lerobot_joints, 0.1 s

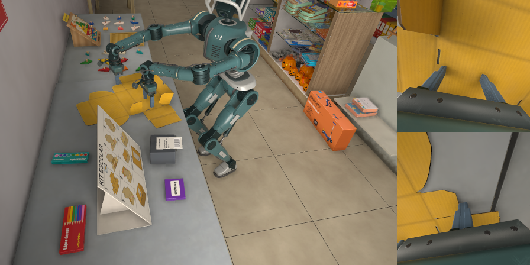R joints 83 16 -88 37 -92 84 -162, 636 -199 13, 0 5 -100, 5 -100 -5, 0. L joints 88 15 -98 71 90 -81 60, 536 57 15, 1 0 -100, 7 -100 0, 80. Torso joints 287. Base. Camera 987 1356 972, -40 -65 -65, -88 47 7
{"right_j1.pos": 83.1, "right_j2.pos": 16.4, "right_j3.pos": -87.6, "right_j4.pos": 37.2, "right_j5.pos": -91.5, "right_j6.pos": 83.9, "right_j7.pos": -162.3, "right_grip.pos": 0, "left_j1.pos": 87.8, "left_j2.pos": 15.4, "left_j3.pos": -98.2, "left_j4.pos": 71.4, "left_j5.pos": 90.5, "left_j6.pos": -80.8, "left_j7.pos": 60.1, "left_grip.pos": 72, "t1.pos": 286.9, "forward.pos": 0.0, "left.pos": 0.0, "turn_left.pos": 0.0}

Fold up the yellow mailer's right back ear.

{"right_j1.pos": 81.8, "right_j2.pos": 21.4, "right_j3.pos": -83.3, "right_j4.pos": 42.0, "right_j5.pos": -87.6, "right_j6.pos": 80.7, "right_j7.pos": -163.3, "right_grip.pos": 1, "left_j1.pos": 86.3, "left_j2.pos": 15.2, "left_j3.pos": -98.9, "left_j4.pos": 70.4, "left_j5.pos": 89.8, "left_j6.pos": -79.3, "left_j7.pos": 59.6, "left_grip.pos": 72, "t1.pos": 285.9, "forward.pos": 0.0, "left.pos": 0.1, "turn_left.pos": 0.0}
